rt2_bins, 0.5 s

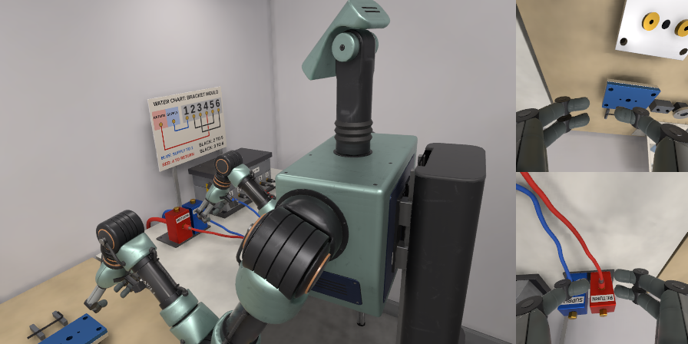R 615 -223 144, 44 2 -90, 6 100 5, 30, tips 0 -24 129, 12 23 131, -12 23 131. L 562 222 143, 43 -1 -90, 1 100 -1, 30, tips 0 24 129, 12 -23 130, -12 -23 130. Base. Camera -122 605 689, 51 -80 -34, -85 -52 -6

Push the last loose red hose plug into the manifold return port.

0 93 130 128 126 128 128 195 128 128 128 128 128 128 128 128 128 128 128 128 128 128 128 193 128 128 128 128 128 128 128 128 128 128 128 128
